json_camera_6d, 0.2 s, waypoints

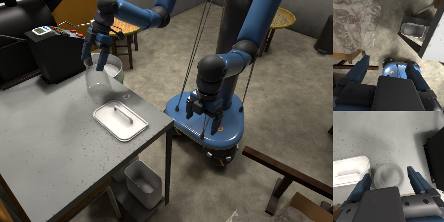R -293 -191 934, -36 86 36, -72 -50 48, 94. L 121 39 811, -2 70 71, -73 -49 47, 94. Camera 1431, 2 -70 -71
{"right": {"position": [-0.293, -0.191, 0.934], "rotation": [-0.589, 0.086, -0.803, -0.722, -0.502, 0.476], "gripper": 0.094}, "left": {"position": [0.121, 0.039, 0.811], "rotation": [-0.683, 0.510, -0.522, -0.730, -0.494, 0.473], "gripper": 0.094}}

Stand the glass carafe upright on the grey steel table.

{"right": {"position": [-0.285, -0.209, 0.926], "rotation": [-0.582, 0.097, -0.808, -0.733, -0.494, 0.468], "gripper": 0.094}, "left": {"position": [0.121, 0.039, 0.812], "rotation": [-0.683, 0.510, -0.523, -0.730, -0.494, 0.473], "gripper": 0.094}}
